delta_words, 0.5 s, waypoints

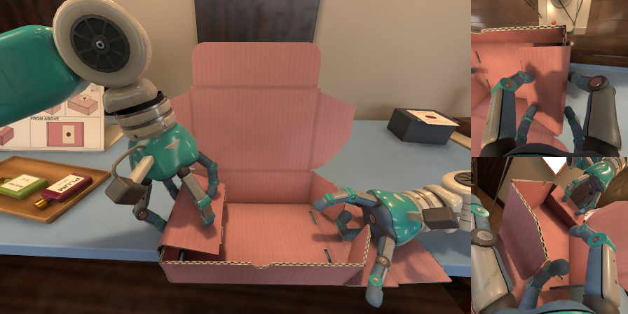R 137 260 213, -97 24 -3, -2 1 100, 126, tips 0 -102 103, 48 0 123, 0 98 106, 18 0 82. L -67 218 219, 24 97 0, -70 17 -69, 69, tips 0 44 123, 40 0 125, 0 -38 124, -44 0 123. Base. Head 2 31. Camera 1127, 0 52 85, 100 0 0

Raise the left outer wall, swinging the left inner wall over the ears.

R down 8 near 3 tipaway 6 tipleft 1t500500500i500500500m500501499r492500503 L left 4 up 16 away 1 tipright 16 open 11t500503500i509500497m500492500r495500500 B500500500 E501499
